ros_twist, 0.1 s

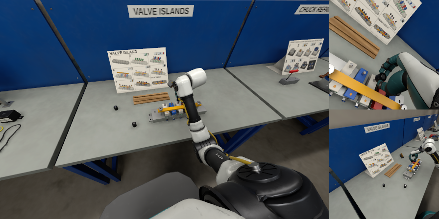R 515 -321 122, 0 0 -100, 98 -18 0, 17, tips 15 32 124, 24 64 125, 6 64 124, -10 42 56, -22 42 51. Base. Head -23 46. Camera 88 -36 571, 61 -27 -74, -39 -92 2

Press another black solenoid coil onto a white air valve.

twist: {linear: {x: -0.003, y: 0.004, z: -0.009}, angular: {x: 0.00, y: 0.00, z: 0.00}}
gripper: {position: 0.002}
thumb: {thumb_x: 0.000, thumb_y: 0.000, thumb_z: 0.000}
index: {index_x: 0.000, index_y: 0.000, index_z: 0.000}
middle: {middle_x: 0.000, middle_y: 0.000, middle_z: 0.000}
ring: {ring_x: 0.000, ring_y: 0.000, ring_z: 0.000}
little: {little_x: 0.000, little_y: 0.000, little_z: 0.000}
cmd_vel: {linear: {x: 0.000, y: 0.000}, angular: {z: 0.00}}
head: {pan: 0.00, tilt: 0.00}
